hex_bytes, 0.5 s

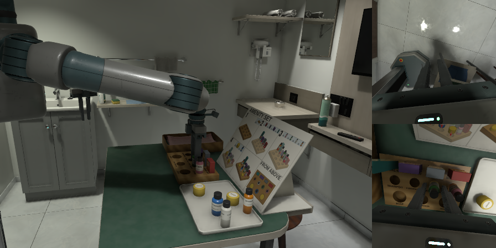R 50 470 1067, 0 100 0, 23 0 -97, 44. L -540 393 1424, 0 100 0, 79 0 62, 22. Base. Camera 525, 1 28 96, 100 -2 0

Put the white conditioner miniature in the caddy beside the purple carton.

7FC7F96C0800800800A84800800800800800800D4D800800800
